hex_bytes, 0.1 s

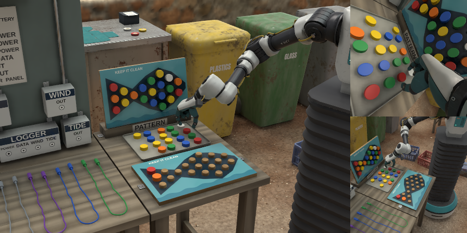R 54 807 1596, 4 99 13, -92 -1 39, 28, tips 15 17 124, 15 76 125, 6 44 74, -10 40 66, -22 39 60. Base. Camera 850, 0 44 90, 100 -1 0

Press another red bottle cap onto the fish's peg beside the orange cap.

80E7FE85580F8047FDCA6800800800800800800800800800800800800800800800800800800
